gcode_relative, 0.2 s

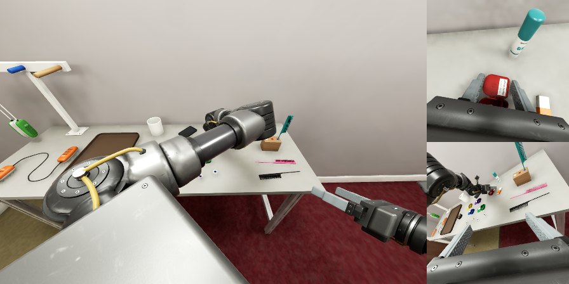R 463 -35 225, 30 84 -45, 77 -49 -41, 110. L 636 484 16, 65 22 -73, 32 -95 0, 55. Camera 110 57 578, 54 51 -67, 69 -72 0

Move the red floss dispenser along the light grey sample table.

T2 G91 G1 X0.0 Y0.0 Z0.0 A0.0 B0.0 C0.0 S50.7
